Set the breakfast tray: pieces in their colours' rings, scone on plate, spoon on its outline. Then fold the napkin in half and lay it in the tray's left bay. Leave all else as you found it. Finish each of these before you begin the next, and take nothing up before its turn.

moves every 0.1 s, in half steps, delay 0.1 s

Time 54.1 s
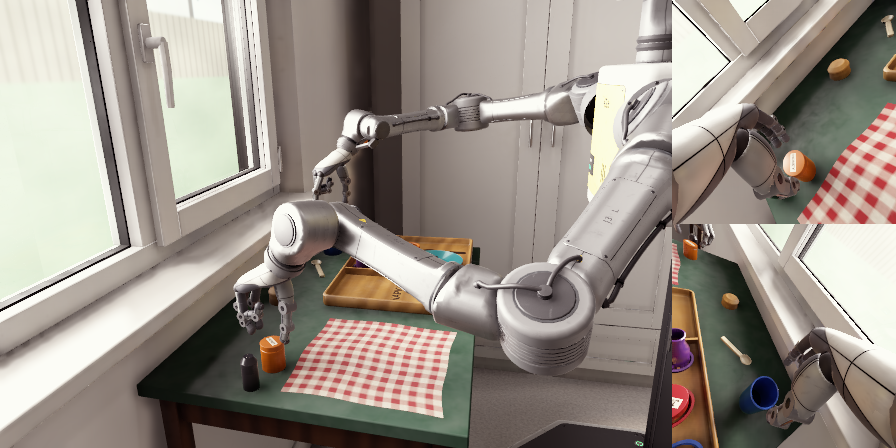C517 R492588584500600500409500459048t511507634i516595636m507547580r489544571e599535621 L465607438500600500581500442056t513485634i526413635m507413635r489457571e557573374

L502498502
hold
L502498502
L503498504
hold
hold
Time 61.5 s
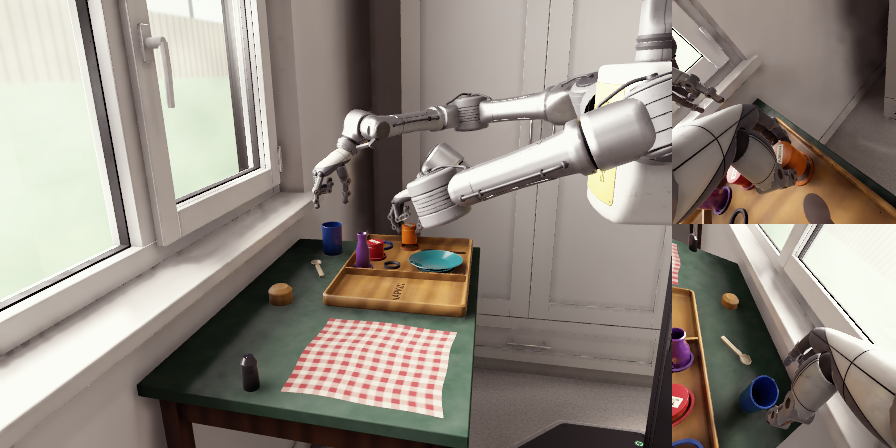C517 R492588584500600500409500459048t511507634i516595636m507547580r489544571e599534620 L546610580501600500581499441035t515474634i525423635m507422635r489453560e547562477

L501496494t498487497
Lt498487497
Lt498487497
Lt498487497
Lt498487497
L502498498t498487497
L502500498t498487497
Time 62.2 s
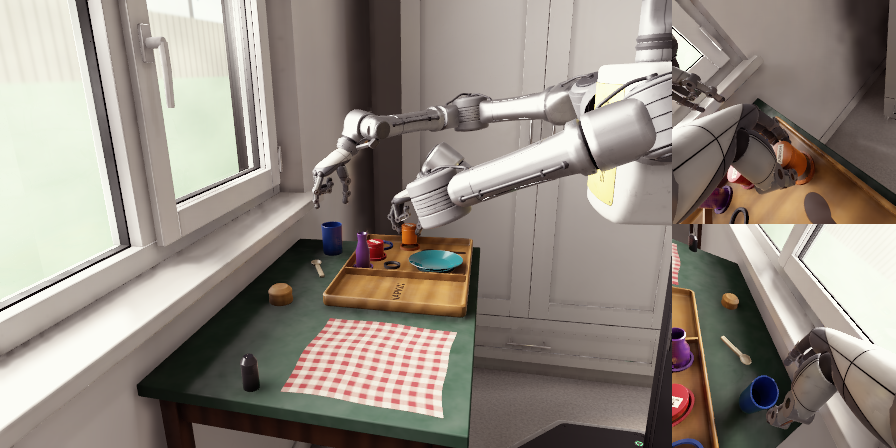C517 R492588584500600500409500459048t511507634i516595636m507547580r489544571e599534620 L546610580501600500581499441035t515474634i526423635m508422635r489453560e547562477

L503504495t499487497
L503506495t499487497
L502508498t499487497
L502508498t499487497
L502506498t499487497
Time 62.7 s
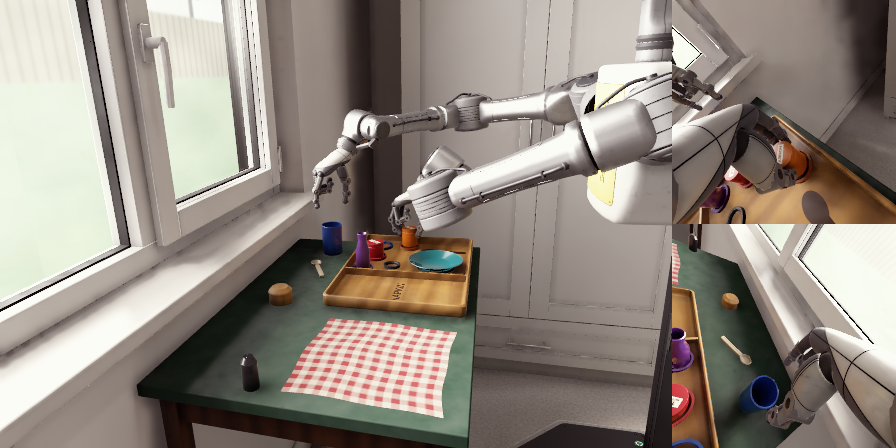C517 R492588584500600500409500459048t511507634i516595636m507547580r489544571e599534620 L546612579501600500581499441035t515474634i526423635m508422635r489453560e547563477

L502504498t499487497
L502504498t499490498i499505499m499505499
Lt500497500i500502500m500502500
L504500497t500501500i500499500m501500500
Lm500499500
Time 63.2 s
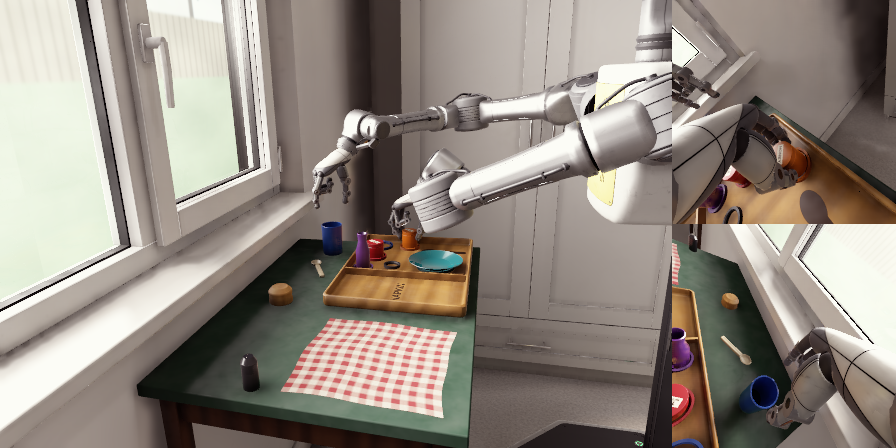C517 R492588584500600500409500459048t511507634i516595636m507547580r489544571e599534620 L546614580501600500581499441037t514476634i526423635m508422635r489453560e548564477

Li500499500
Lt500500499i500499500m500499500
Lt500502500i500497500m500497500
Lt499507500i500494500m500495500r500501503
Li500496500r500503506
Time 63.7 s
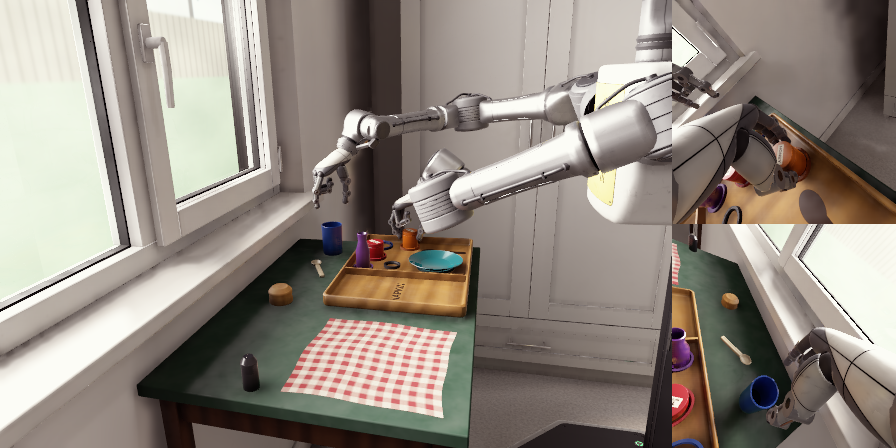C517 R492588584500600500409500459048t511507634i516595636m507547580r489544571e599534620 L547614579501600500581499441044t514479634i526418635m508418635r489453561e548564477

Lt499504500i500497500r500503507
Li500499500r500502507
Rt500498500i501503500m500500505 Lm499500500
Rt499493500i504508500m499504522 Lr500500503
Rt499492500i506510500m498528545
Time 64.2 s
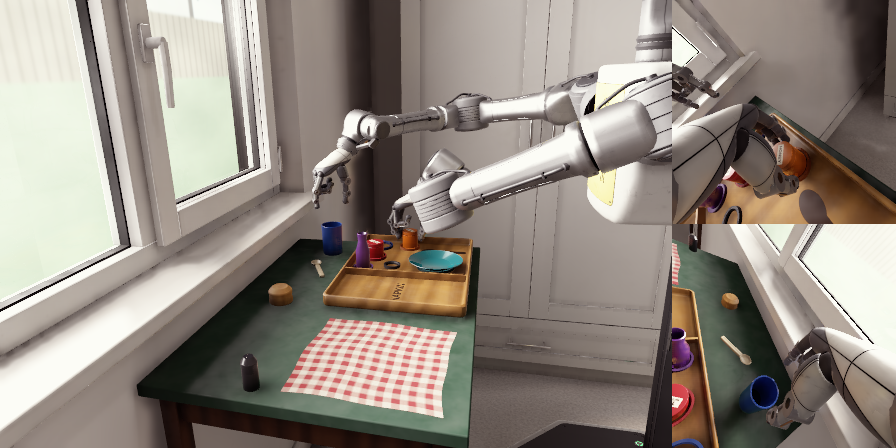C517 R492588584500600500409500459050t511506634i517597636m507547584r489544571e599534620 L547614579501600500581499441051t513483634i526416635m507416635r489457570e548564477

Rt498489500i506510500m500554547 Lr500500501
Ri505506500m501552529
Rt499494499m502532508
Rt499496499i502504499m501516500
Rm500510499
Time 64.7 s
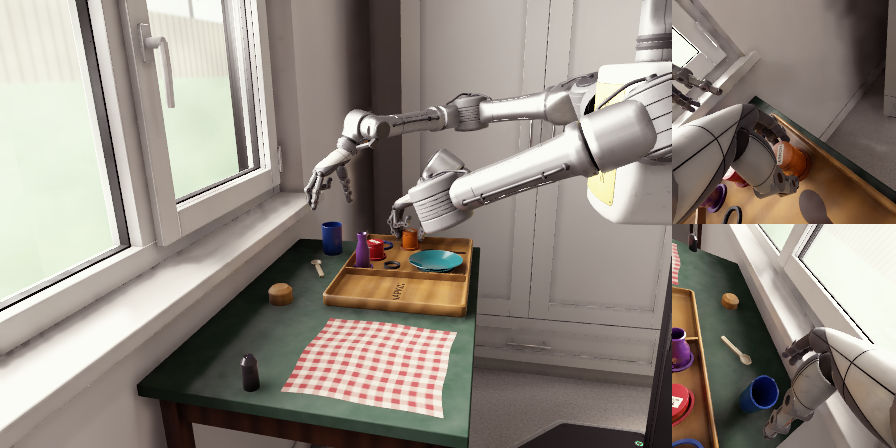C517 R492588584500600500409500459101t509492633i525610636m507607636r489544571e599534620 L547614579501600500581499441051t513483634i526416635m507416635r489457571e548564477

hold
Rm500502500 L499496496
L499478496
L499456494t500498500i500501500m500502500
L493432483t500499500m500501500
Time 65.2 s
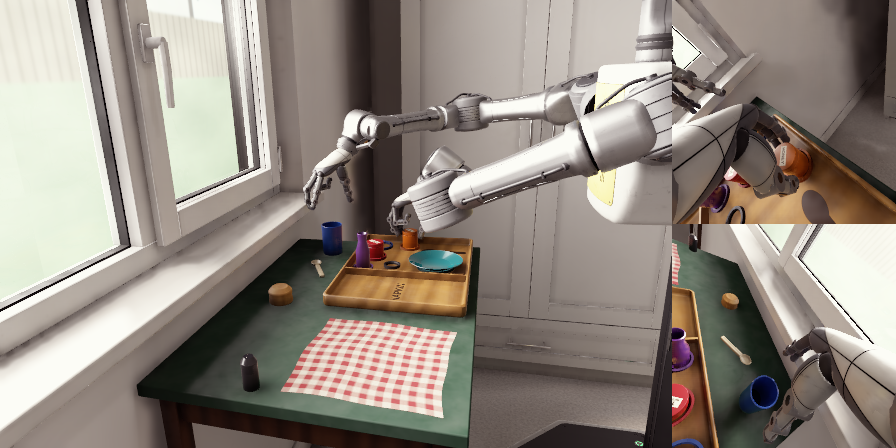C517 R492588584500600500409500459104t509490633i526613635m507613635r489544571e599534620 L546609579501600500581499441050t513482634i526416635m507416635r489457571e547562476

L484420466500502502500t500495500i500502500m500502500e465460476
L471428442500504500500t500499500i500501500
L459446422500506500500
L451466409498508500500t500495500i500503500m500503500r500500499
R502500498t500503501i500498501m500498500 L448482404498510500500t500499500i500501500m500501500r500500501e462492403
